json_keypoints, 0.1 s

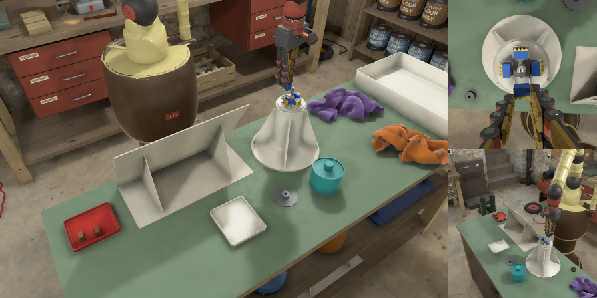R 528 285 1056, -1 0 -100, 11 -99 0, 21. Camera 1241 -362 1637, -63 36 -68, 51 86 -2
{"arm": {"points": [528.8, 285.4, 1175.8, 525.8, 305.2, 1055.8, 530.1, 264.8, 1055.9]}}

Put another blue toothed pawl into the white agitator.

{"arm": {"points": [527.6, 285.7, 1168.6, 526.1, 295.3, 1048.6, 528.2, 275.4, 1048.6]}}
